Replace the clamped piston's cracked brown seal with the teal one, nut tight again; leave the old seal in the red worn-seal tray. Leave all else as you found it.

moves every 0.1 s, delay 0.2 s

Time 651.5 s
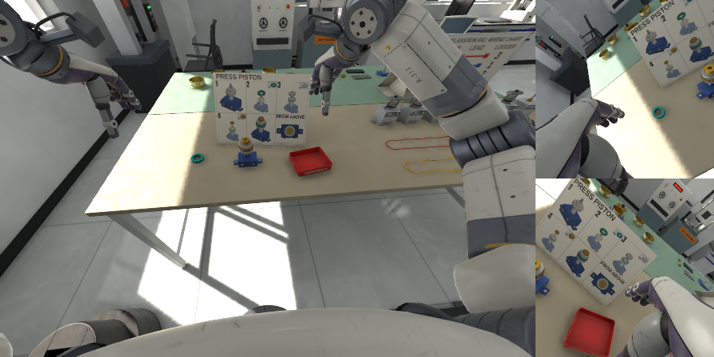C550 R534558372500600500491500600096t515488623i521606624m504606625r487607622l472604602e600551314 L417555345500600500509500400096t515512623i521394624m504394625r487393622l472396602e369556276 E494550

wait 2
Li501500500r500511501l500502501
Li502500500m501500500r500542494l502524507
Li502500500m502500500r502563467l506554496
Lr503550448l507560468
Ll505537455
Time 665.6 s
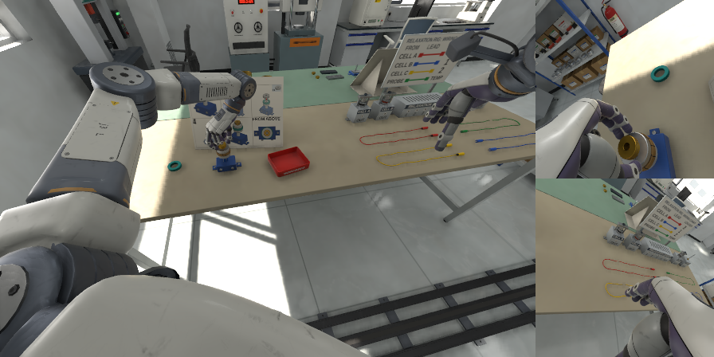C549 R595558340500600500538500593096t515488623i521606624m504606625r487607622l472604602e627552257 L455607391500600500584499555038t515480624i524427625m506427626r490460566l479461559e430540340 E522549

L500500500500560500500
L500500500500559500500
L500500499500559500500
L500500499500559500500
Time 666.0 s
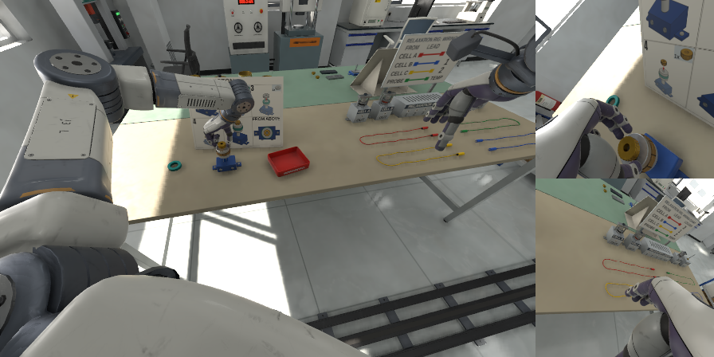C549 R595558340500600500538500593096t515488623i521606624m504606625r487607622l472604602e626552258 L455607391500600500594500465038t515480624i524427625m506427626r490460566l478461559e417534335 E522549

L500500500500559500500
L500500500500558500500e453520468
L499500500500556499500
L498501500500551499500
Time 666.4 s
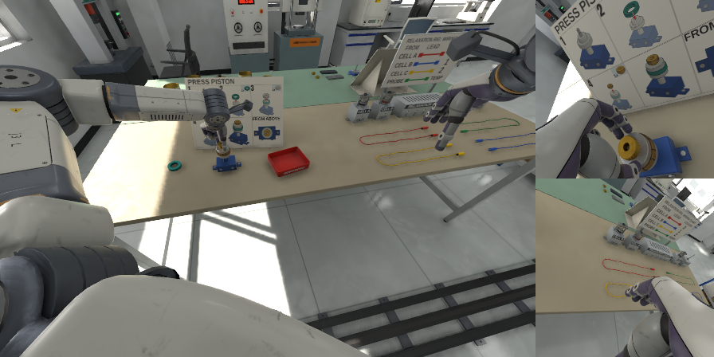C549 R595558340500600500538500593096t515488623i521606624m504606625r487607622l472604602e627552258 L455607391499600499536500407038t515480624i524427625m506427626r490460566l478461559e398536325 E522549

L499500501500546499500
L499500501500542499500
L499501501500539499500
L498501501500538499500
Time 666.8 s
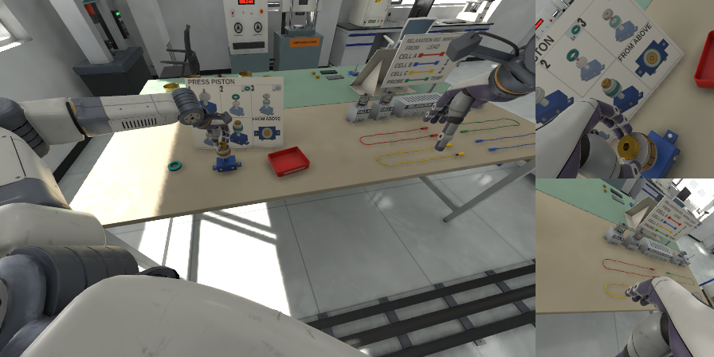C549 R595558340500600500538500593096t515488623i521606624m504606625r487607622l472604602e627552258 L455607390499600500467499406038t515480624i524427625m506427626r490460566l478461559e385543315 E522549

L499500502500538499500
L499500502500539499500
L500499501500541499500e510514513
L500499501500545500500t500499500m500502499e515520518
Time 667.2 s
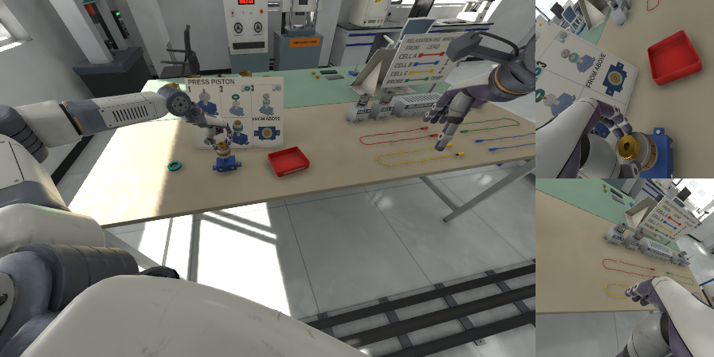C549 R595558340500600500538500593096t515488623i521606624m504606625r487607622l472604602e627552258 L455607391499600500423500436038t515480624i524427625m506427626r490460566l478461559e384545314 E522549

L500501500500550500500t500495500i500504500m500506499
L501501500500555500500m500505500
L501501500500558500500t500496500i500504500m500504500
L501500500500560500500t500497500i500504500m500502500
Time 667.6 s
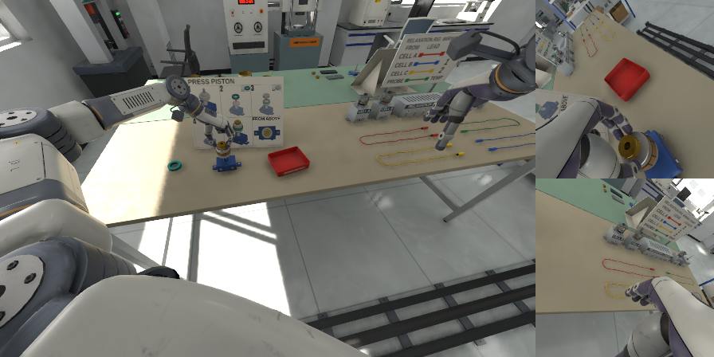C549 R595558340500600500538500593096t515488623i521606624m504606625r487607622l472604602e627552258 L455607391500600500400500495032t515477624i524429625m506431625r490460566l478461559e390551321 E522549

L500500500499531500500t501488497i499506499m500506498r500500499l500500499
L500500500499486501500t502472490i498512496m500513495r500500497l501500498
L498500499500453502500t503463484i498516494m499516493l501499497e458495472
L499499499500442501500t503469488i498514496m499512495r500500497
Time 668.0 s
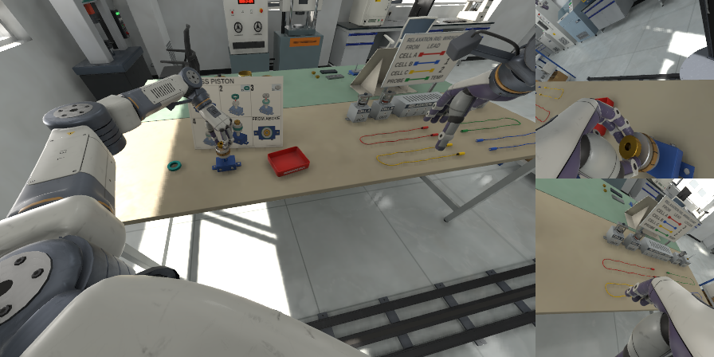C550 R595558340500600500538500593096t515488623i521606624m504606625r487607622l472604602e626552257 L454607390501600500413501549024t516474624i524434625m506435624r490460565l478461559e405554332 E522549

L500499499500444500500t504471489m500513495r500500497l501500498
L501499500500449500500t504475492i498513497m501512496r500500497l500500498
L501499500501453500500t503482495i498509498m501508498r500500497l500500498
L500499499501455500500t502488497i499505499m500505499r500500497l500500498
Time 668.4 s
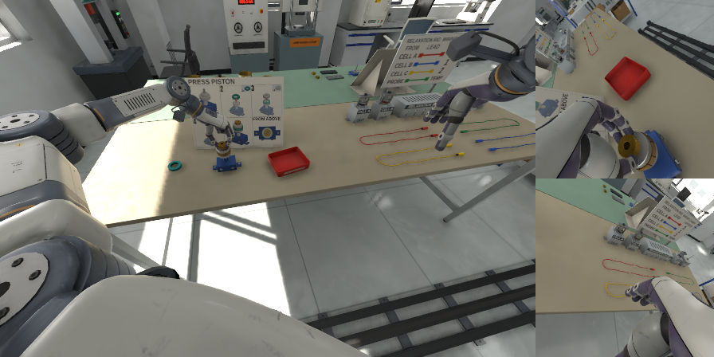C549 R595558340500600500538500593096t515488623i521606624m504606625r487607622l472604602e627552258 L455607391499600499403499476022t515472624i524434625m506435624r490460562l479460556e390552321 E522549

L500500499501457500500t502491498i499503499m500503499l500499498e490494487
L501500500501459500500t502494499i499502499m500502499r500499497l500499498
L501500500500458500500t502496499i499502499m500502499r500499499
L501500500500457500500t503496499r500498500
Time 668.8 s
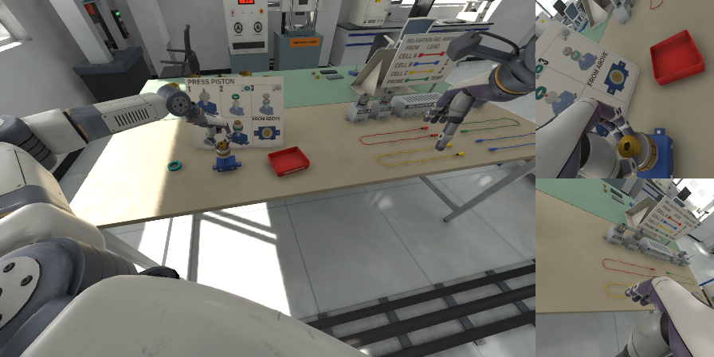C549 R595558340500600500538500593096t515488623i521606624m504606625r487607622l472604602e627552257 L455607391500600499435499424024t515473624i524433625m506435625r490460558l479460553e383551313 E522549

L501500500501455501500t503492498i499504499m500504498
L501500500501450501500t503487497i499506499m500506498r499499499l500499500
L501499501501445501500t503481495i499509498m500509497
L501499501500442501500t503481494i499510497r500499499l500499499e536496533
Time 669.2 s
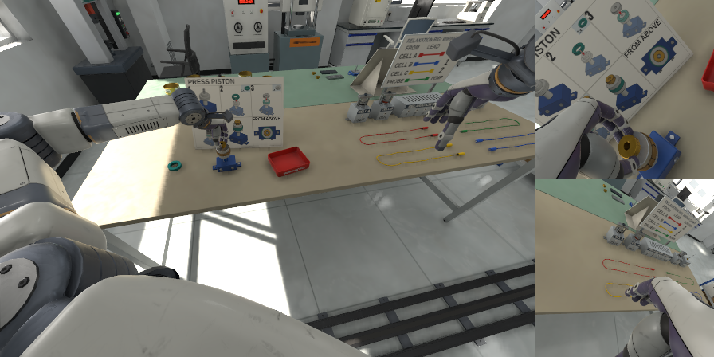C549 R595558340500600500538500593096t515488623i521606624m504606625r487607622l472604602e627552258 L455607390500600499490499401024t515473624i524433625m506434624r490458558l478459552e385550315 E522549

L501499501500440501500t503482495r500499499
L501499502500440501500t503484496i498508498m500507498e546498533
L501499501500440502500t503486496i499506499m500506498
L501499501500440502500t503487497i499505499m500505498e548495526
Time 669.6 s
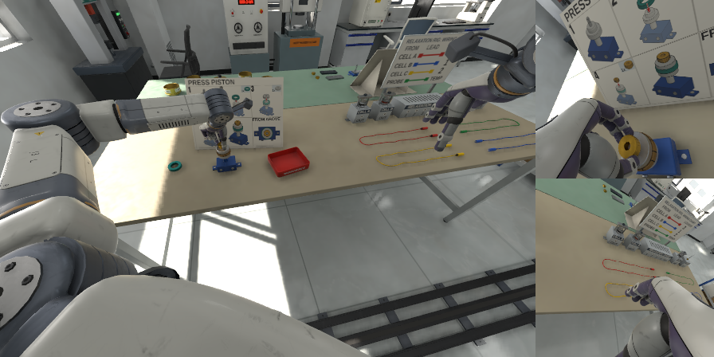C549 R595559340500600500538500593096t515488623i521606624m504606625r487607622l472604602e627552258 L455607390502600499565498424023t515473624i524434625m506435624r490457557l478458551e397550326 E522549

L501500501500440502500t503489497i499504499m500504498r500500499e549482522
L500500501500440501500t502491498m500504499e546476517
L499499501500439501500t502494498i499503499m500503499e544478513
L499499502500440501500t500499500i500501500m500501500r500500501e541483510
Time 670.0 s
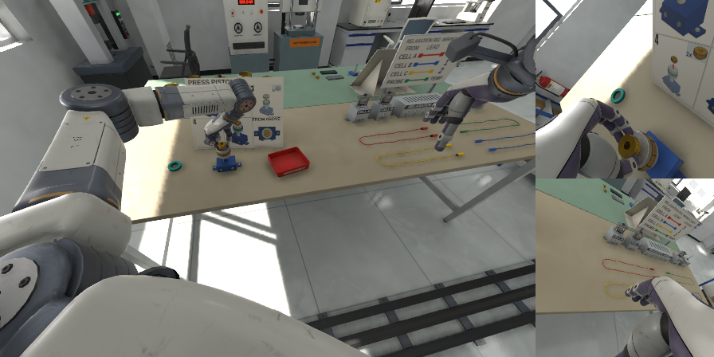C549 R595558340500600500538500593096t515488623i521606624m504606625r487607622l472604602e627552258 L455607390501600500600499497024t516473624i524433625m506435624r490457556l478458551e415547337 E522549

L499499502500447501500t499501500i500499500m500498500e532493507
L500499501500469501500t500503500i500496500m500496500
L499499501500489500500t500505500i500495500m500495500l500500501
L499499500500498500500m500495500r500502503l501502503
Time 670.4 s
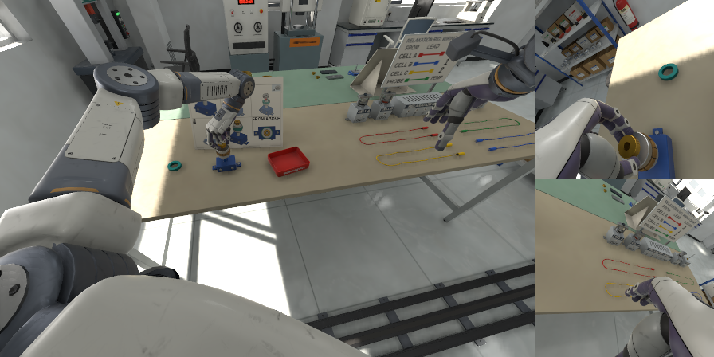C549 R595558340500600500538500593096t515488623i521606624m504606625r487607622l472604602e626552258 L455607391500600500574500568028t515475624i524432625m506433625r490457557l478458551e431540341 E522549

Lr500501503l500501503
L500500500500501500500r500503504l501502505
L500500500500517500500r500501506l500501503
L500500500500539500500l500500503e487485495
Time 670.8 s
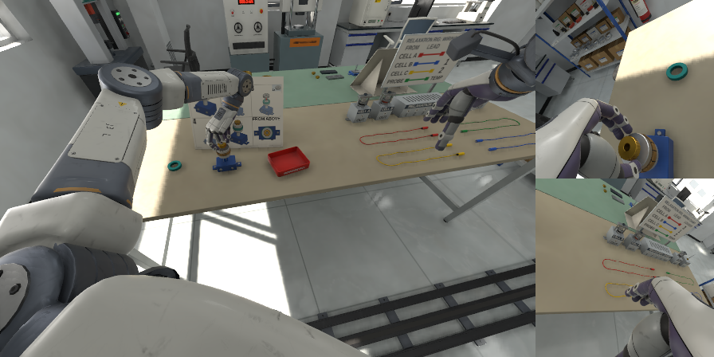C549 R595558340500600500538500593096t515488623i521606624m504606625r487607622l472604602e626552258 L455606391500600500571500571037t515479624i524428625m506427625r490459560l478460554e432541341 E522549

L500500500500555500500l500500502
L500499500500559500500r500500502
L500500500500559500500l501500501e467485486
L500500500500559500500l501500501
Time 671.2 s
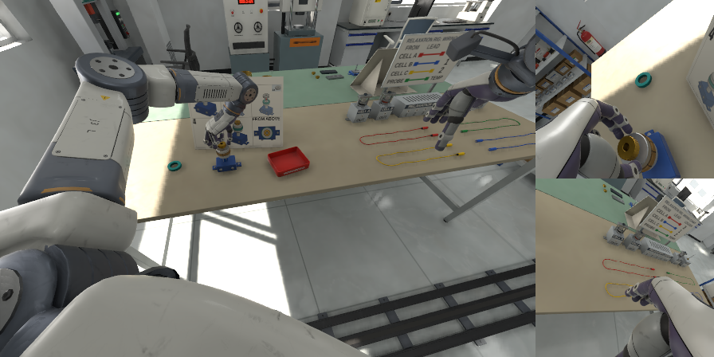C549 R595558340500600500538500593096t515488623i521606624m504606625r487607622l472604602e626552258 L454607391500600500598500522037t515479624i524427625m506427625r490460565l478460558e427536339 E522549

L500500499500559500500e454501480
L500500499500559500500e448514477
L500500500500559500500
L499500500500559499500
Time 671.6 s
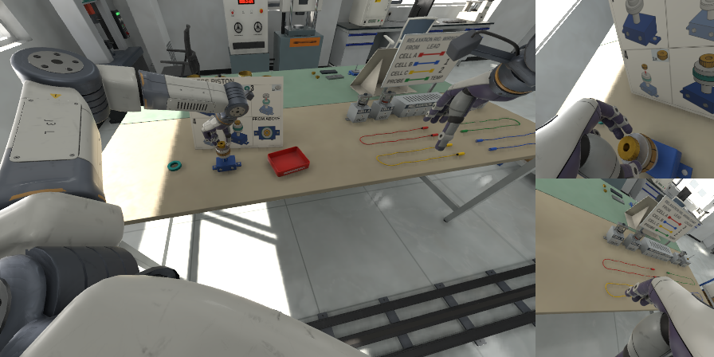C549 R595558340500600500538500593096t515488623i521606624m504606625r487607622l472604602e626552258 L455606391500600499582500442037t515479624i524427625m506427625r490460566l479461559e412533333 E522549

L499500500501557499500
L499500500501555499500
L499500500500551499500
L499500501500545499500
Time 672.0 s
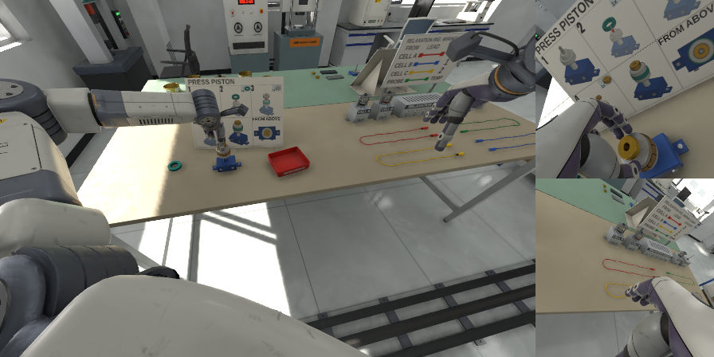C549 R595558340500600500538500593096t515488623i521606624m504606625r487607622l472604602e627552258 L455607390499600500513500401037t515479624i524427625m506427625r490460566l479461559e392539321 E522549

L499501501500540499500e489503488
L499501501500539499500
L499499502500538499500
L499500502500538499500e502510504
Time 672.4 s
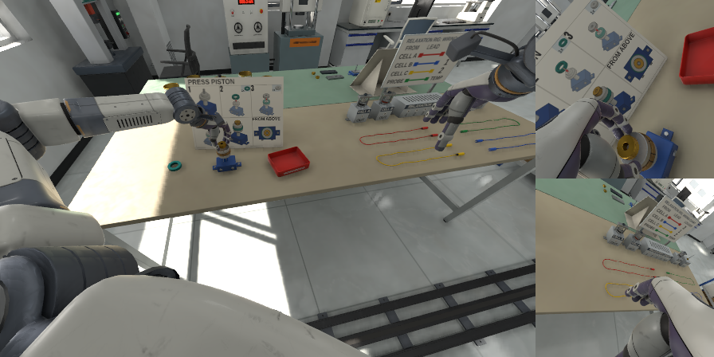C549 R595558340500600500538500593096t515488623i521606624m504606625r487607622l472604602e627552258 L455607390499600500452499412037t515479624i524427625m506427625r490460566l479461559e384543314 E522549

L499500501499539500500e507514510
L500500500500542500500e511518514
L501500500500545499500
L500500501500550499500
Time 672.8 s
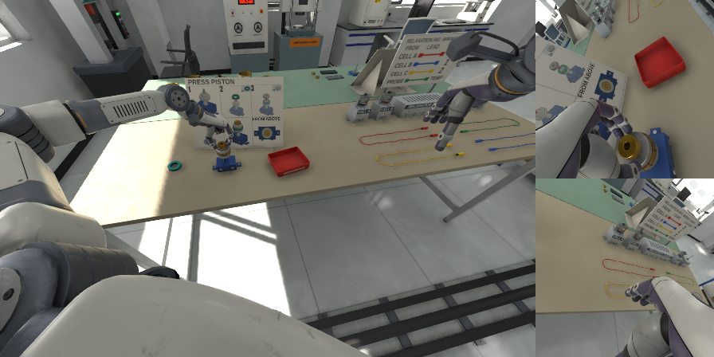C549 R595558340500600500538500593096t515488623i521606624m504606625r487607622l472604602e627552258 L455606391499600500413499450037t515479624i524427625m506427625r490460566l479461559e385546315 E522549

L500500501500556500500t500497500i500503500m500502500
L501500500500558500500t500495500i500504500m500504500
L501500500500560500500i500504500
L500500500500560501500t500496500i500504500m500504500
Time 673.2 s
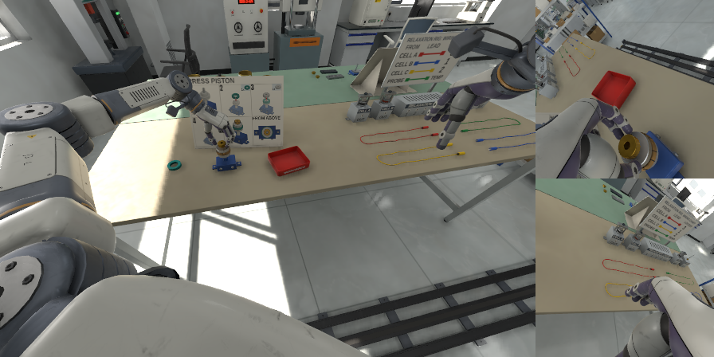C549 R595557340500600500538500593096t515488623i521606624m504606625r487607622l472604602e626551258 L455606391500600501402500520034t515478624i524429625m506428625r490460566l479461559e395550325 E522549

L500500500500557501500t500498500i500501500m500500501
L500500500499522502500t501486496i499507498m500506498r500500498l500500499e526498512
L500500500499478502500t502472490i498513496m499512495r500500497l500500497
L498500500500449502500t503467487i498515495m499514494r500500497
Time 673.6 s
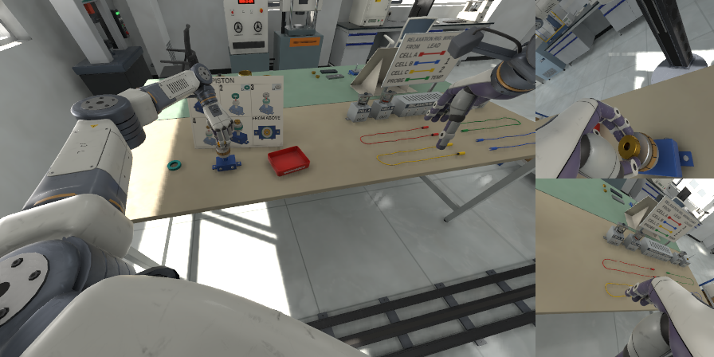C549 R595557340500600500538500593096t515488623i521606624m504606625r487607622l472604602e626551258 L455606390502600500444501583028t516475624i524432625m506432625r490460566l479461559e416552337 E522549

L498499499500442500500t503471489m500510496r500500497l501500498e443498469
L499499499500440500500t505473490i498515496m500511496r500500497l501499498
L500499499500440500500t506476492i498513496m500510497r500500497l501499498
L500499499501444500500t506480494i498510498m500508498r500500497l500500498
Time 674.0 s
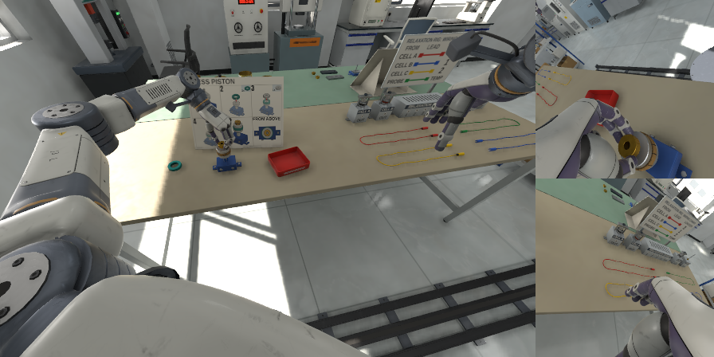C549 R595558340500600500538500593096t515488623i521606624m504606625r487607622l472604602e627552258 L455607391500600500405500531022t513471623i524434625m506434624r490460562l479460556e403553330 E522549

L500499499501449500500t505484496i498508498m500505499r500500497l500500498e471493471
L501499499501453500500t504490498i499505499m500503499l500500498
L501500499501457500500t503494499i499504499m500501500r500499498l500499498
L501500499501460500500t503496499i500503499
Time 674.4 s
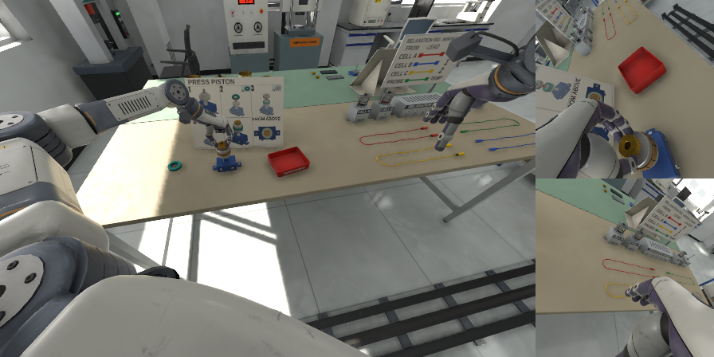C549 R595559340500600500538500593096t515488623i521606624m504606625r487607622l472604602e627552257 L455607391499600499410499457023t514472624i524433625m506434625r490460559l479460553e387551317 E522549

L501500499501460500500m500501500r500498499
L501500499501459500500t503494498i499504499
L501500500501457500500t504490498i499506499m500503499
L502499500501454500500t504485496i498509498m500506498r499499499
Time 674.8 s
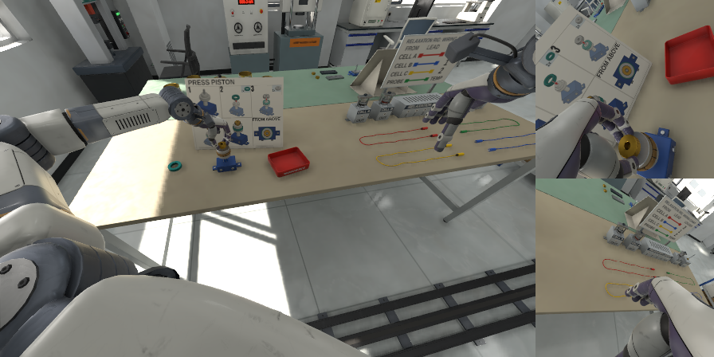C549 R595559340500600500538500593096t515488623i521606624m504606625r487607622l472604602e627552257 L454607390500600499447499415025t514473624i524433625m506433625r490459557l479459551e383550313 E522549

L502499501500450501500t504481495i499511497m500508497e521494522
L502500501500445501500t504483495m500507497
L502499501501442501500t504484496i499510498m500506498r500499499l500499500
L501499501501440501500t504485496i498508498m500505498
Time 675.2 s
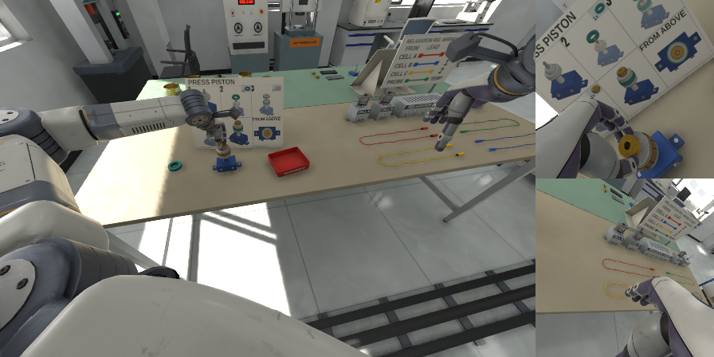C549 R595558340500600500538500593096t515488623i521606624m504606625r487607622l472604602e627552258 L455607390501600499511499401023t515472624i524433625m506434624r490458557l478459551e387549317 E522549

L501499502500439501500t504486496e548497534
L501499502500440502500t504488497i499507498m500503499
L501499502500440502500t504488497i499506498e548498526
L501500501500441501500e548488522
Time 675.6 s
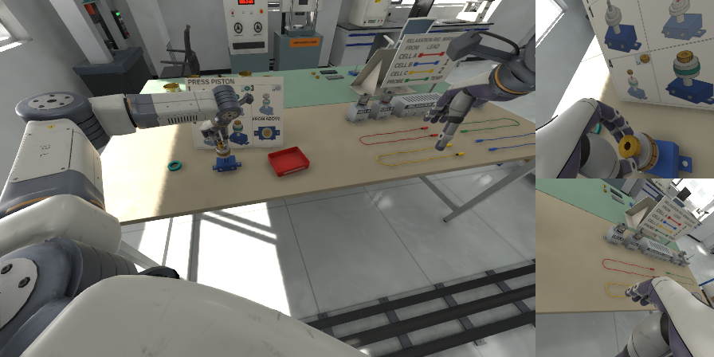C549 R595558340500600500538500593096t515488623i521606624m504606625r487607622l472604602e626552258 L455607390502600499581498441024t515473624i523434625m506435624r490457556l478458551e402548330 E522549

L500500501500440501500e547477517
L500499502500440502500t502493498i500504499m500502499e545478512
L499499502500439502500t500499500i500501500m500501500e541485509
L499499502500449501500t499502500i500499500m500498500e530494506
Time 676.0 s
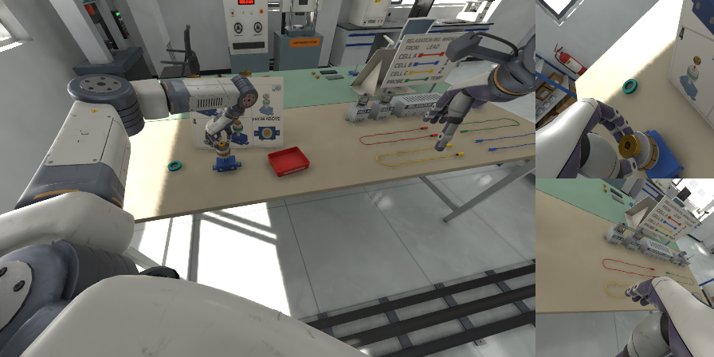C549 R595558340500600500538500593096t515488623i521606624m504606625r487607622l472604602e626552258 L455607390501600500598499520024t516473624i523433625m506434624r490457556l478458551e420544338 E522549

L499499502500470500500t500504500i500496500m500496500
L499499501t500504500i500496500m500496500
Lm500497500
Lt500502500r500502503l501502502
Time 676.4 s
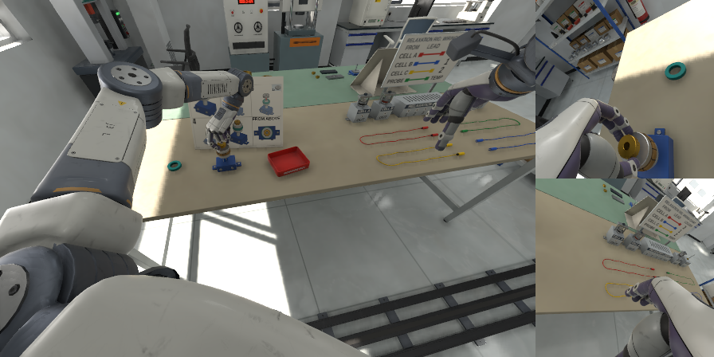C549 R595558340500600500538500593096t515488623i521606624m504606625r487607622l472604602e626552257 L455606390501600500571500570030t515476624i524430625m506431624r490457556l478458551e432540341 E522549

Li500499500m500498500r500503504l500501503
Lr500502507l501502505
Lm500499500l500501504
L499500500m500499500r500500504
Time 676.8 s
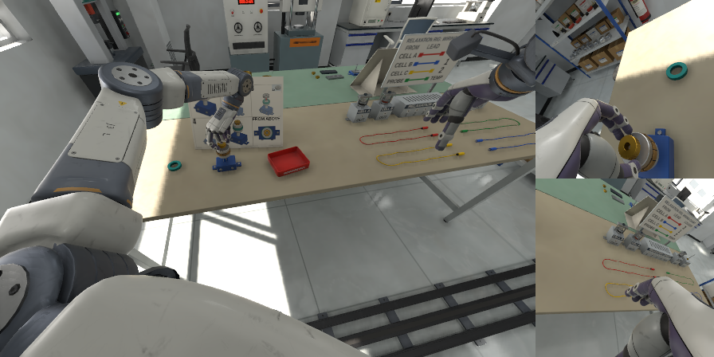C549 R595558340500600500538500593096t515488623i521606624m504606625r487607622l472604602e626552258 L455606391500600500571500570035t514478624i524428625m506428624r490459559l478459554e432540341 E522549

Lm500499500l500500502
Lm500500501r500500502
Lr500500502l500500502
hold
L500500500500501500500l501500501
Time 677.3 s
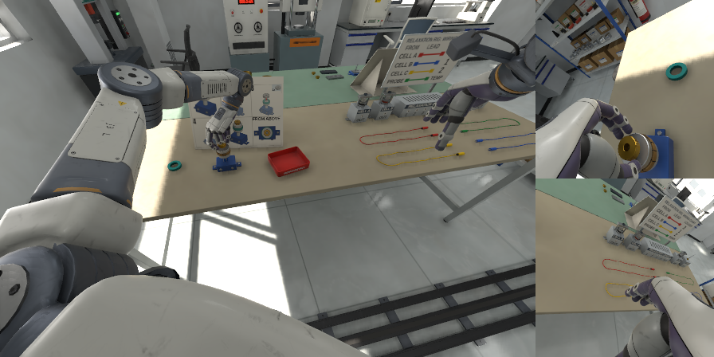C549 R595558340500600500538500593096t515488623i521606624m504606625r487607622l472604602e626552258 L455606391500600500571500570036t514479624i524428625m506427625r490460565l478460558e432540341 E522549

L500500500501519500500i500499500l501501501
L499500501501541501500
L500499500500555501500e478481491
L500499500500559500500
L500500499500559500500
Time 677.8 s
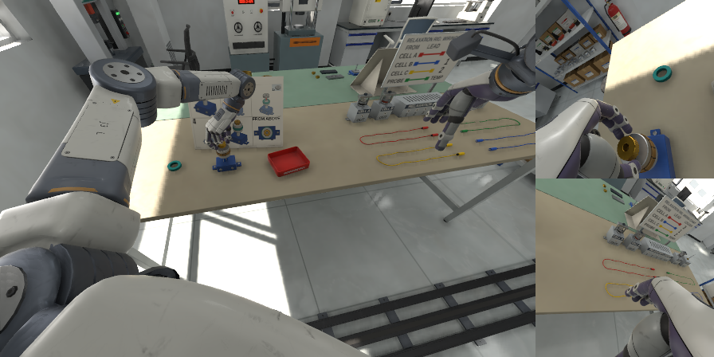C549 R595558340500600500538500593096t515488623i521606624m504606625r487607622l472604602e626552257 L454606391500600500587500549036t515479624i524427625m506427625r490460566l479461560e429538340 E522549

L500501499500558500500
L500500500500559500500
L500500500500559500500e449513476
L500500500500559500500
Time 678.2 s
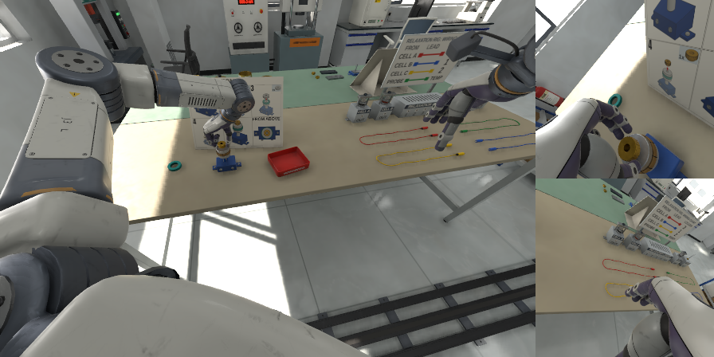C549 R595558340500600500538500593096t515488623i521606624m504606625r487607622l472604602e626552258 L454606391500600500595500468036t515479624i524427625m506427625r490460566l479461560e416533335 E522549

L499500500500558500500
L500499500500558500500
L500500500500555499500
L499500500500551499500e473511475
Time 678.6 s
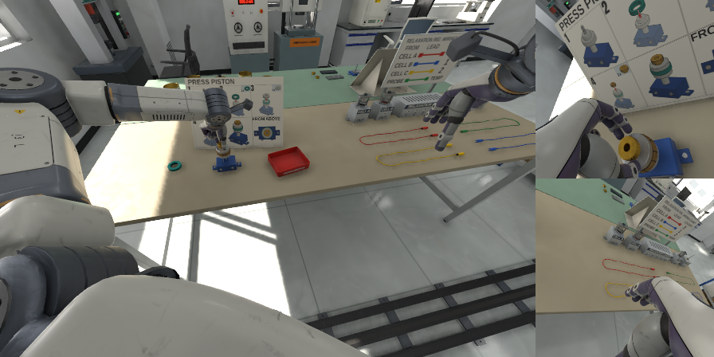C549 R595558340500600500538500593096t515488623i521606624m504606625r487607622l472604602e627552258 L455606391499600500541500409036t515479624i524427625m506427625r490460566l479461560e396538324 E522549

L499500501500545499500
L499500501500541499500
L499501501499539499500
L499500501499538499500
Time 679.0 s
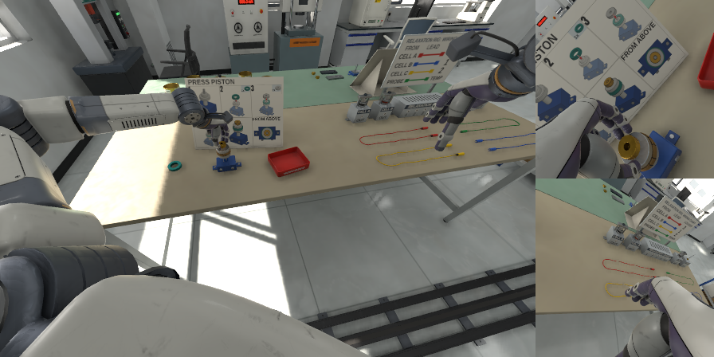C549 R595558340500600500538500593096t515488623i521606624m504606625r487607622l472604602e627552258 L455606390499600500470500405036t515479624i524427625m506427625r490460566l479461560e385542315 E522549

L499500502500538499500
L499500501500539499500e507513510
L500500501500542500500e511518514
L500500500500545500500
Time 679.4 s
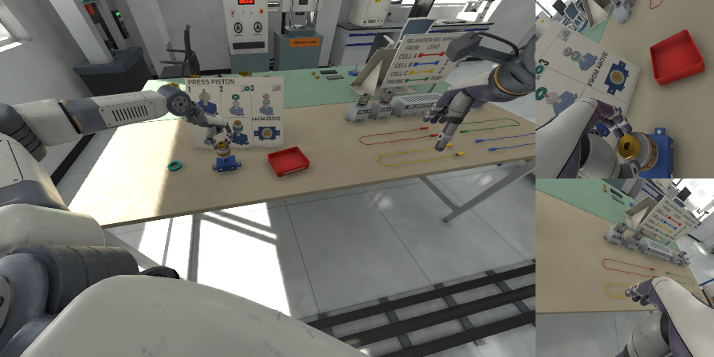C549 R595558340500600500538500593096t515488623i521606624m504606625r487607622l472604602e627552258 L454606391499600500425499434036t515479624i524427625m506427625r490460566l479461560e384545314 E522549

L500500500500551500500
L500500500500556500500t500496500i500504500m500505500
L501501500499559500500
L501500501499560500500t500496500i500504500m500505499
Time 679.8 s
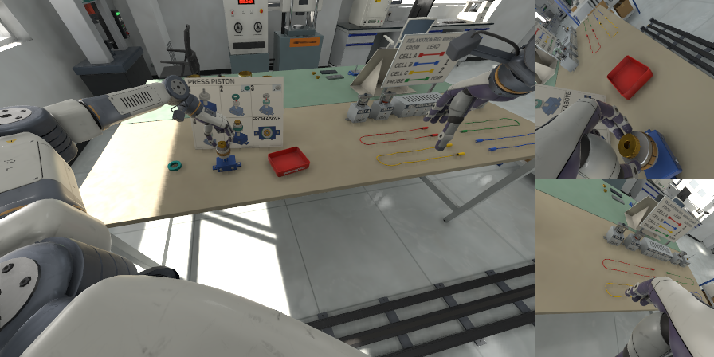C549 R595558340500600500538500593096t515488623i521606624m504606625r487607622l472604602e627552258 L454606391499600500400499492036t515479624i524427625m506427625r490460566l479461560e391550321 E522549

L501500501500560500500t500497500i500504500m500500499
L500500500500555501500t501493498i499503499m500504498r500500499l500500499
L500500499500518502500t502479494i499509498m500511497r500500497l500500498
L499500500499474502500t504468487i498515495m499517494l501500497e476497489
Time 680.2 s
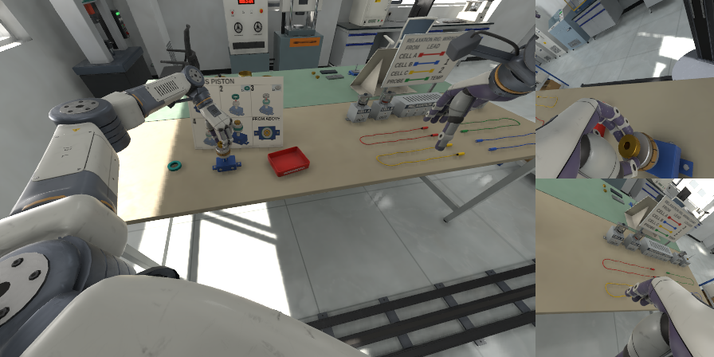C549 R595558340500600500538500593096t515488623i521606624m504606625r487607622l472604602e626552257 L455606391501600501426500567027t515474624i524431625m506432625r490460566l479461560e411553335 E522549

L497499499500448501500t503467486i498515495r500500497
L498499499500441501500t503469488i498515496r500500497l501499497
L499499499500439500500t504472490i498514496m501513495r500500497e444496464
L499499499500440500500t504477492i499511497m501511496r500500497l500500498
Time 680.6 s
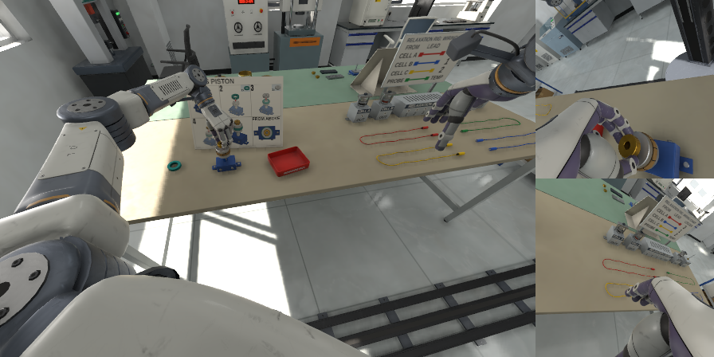C549 R595558340500600500538500593096t515488623i521606624m504606625r487607622l472604602e626552257 L455606391500600500418500558022t514471623i524433625m505435624r490460563l479461557e408552333 E522549

L499499499501445500500t504482495i499508498m501508498r500500497l500500498
L500499499501450500500t504488497i499505499m500506498l500500498
L500499499501453499500t503494499i499503500m500504499r500499497l500499498
L500500499501456500500t503496499i499502499m500503499
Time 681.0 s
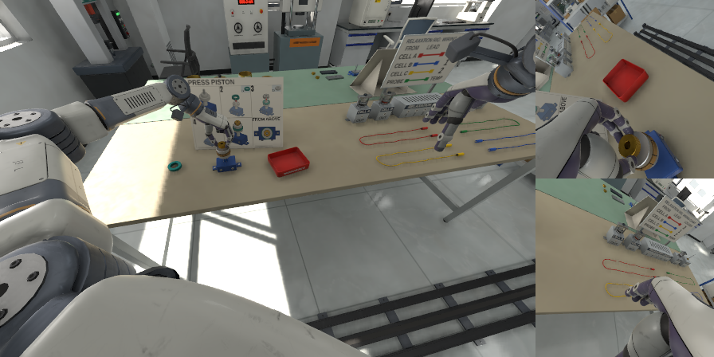C549 R595559340500600500538500593096t515488623i521606624m504606625r487607622l472604602e627552257 L454607391499600499402499480023t513471624i524433625m506435625r490460560l479461554e389552320 E522549

Re501500500 L500500499501459500500t502497499i499502499m500502499r500499499l500499499e492493490
L501500499501459500500t502496499r499498500l500499500
L501500500501459500500t502492498i499504499m500504498
L501500500501457500500t503485496i499507498m500508497
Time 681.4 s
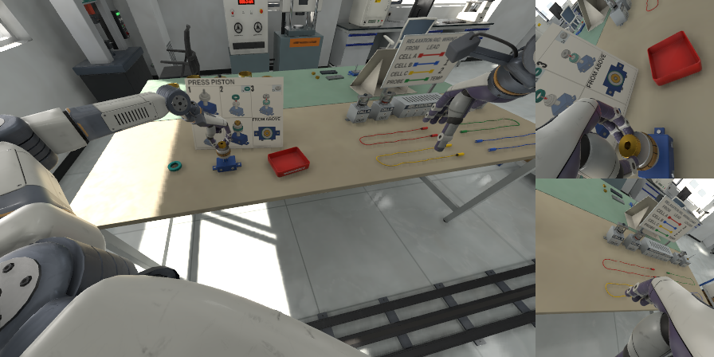C549 R595559340500600500538500593096t515488623i521606624m504606625r487607622l472604602e627552257 L454607391499600499432499427025t514473624i524432625m506434625r490459557l479460552e383550313 E522549

L501499500501454500500t504477493i498511497m500511496
L501499501501449500500t504476492i498512497m500511496r500500499l500500499
L502499501501444501500
L502499501501441501500t503478493i499511497r500499499e537494533
